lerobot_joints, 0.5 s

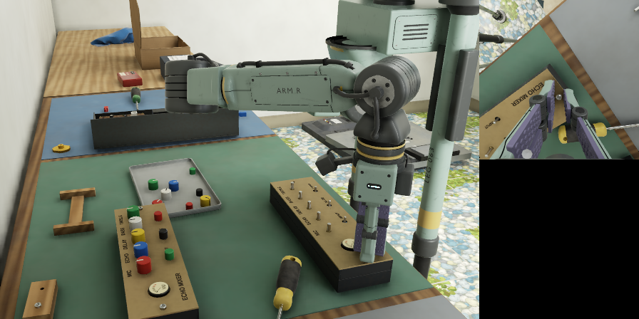R joints -3 97 -75 123 105 -99 -14, 386 350 71, 0 0 -100, 60 80 0, 12. Torso joints 561. Base. Camera 754 891 487, -27 -88 -40, -95 30 -1
{"j1.pos": -2.9, "j2.pos": 97.1, "j3.pos": -74.6, "j4.pos": 123.5, "j5.pos": 104.7, "j6.pos": -98.7, "j7.pos": -14.3, "grip.pos": 10, "t1.pos": 561.2, "forward.pos": 0.0, "left.pos": 0.0, "turn_left.pos": 0.0}

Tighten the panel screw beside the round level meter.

{"j1.pos": -1.9, "j2.pos": 97.7, "j3.pos": -75.1, "j4.pos": 124.7, "j5.pos": 105.0, "j6.pos": -97.8, "j7.pos": -74.3, "grip.pos": 10, "t1.pos": 560.1, "forward.pos": -0.1, "left.pos": 0.0, "turn_left.pos": 0.0}
